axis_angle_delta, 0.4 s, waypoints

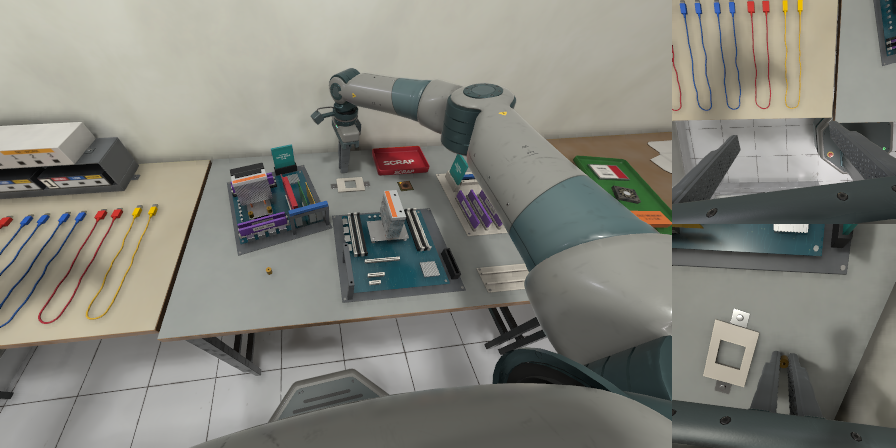R 782 -173 14, 0 0 -100, 100 6 0, 12. L 426 492 306, 0 0 -100, 3 -100 0, 128. Base. Head -12 52. Camera 129 -13 563, 60 -12 -79, -20 -98 0

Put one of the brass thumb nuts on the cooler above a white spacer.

right position: -1.0 -0.1 5.1; rotation: -0.10 0.06 0.99 2.0; gripper: 0.0
left position: 0.0 0.0 0.0
base: 0.0 0.0 0.0
